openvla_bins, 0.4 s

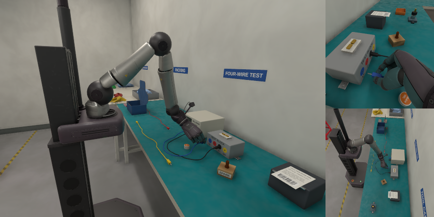R 218 177 860, 54 74 40, 34 25 -91, 1, tips 15 35 125, 16 57 126, 7 45 63, -10 43 56, -22 42 51. Base. Camera 444, 1 -96 -27

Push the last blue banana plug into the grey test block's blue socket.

131 127 128 127 129 130 0 128 128 128 128 128 128 128 128 128 128 128 128 128 128 128 128 128 128
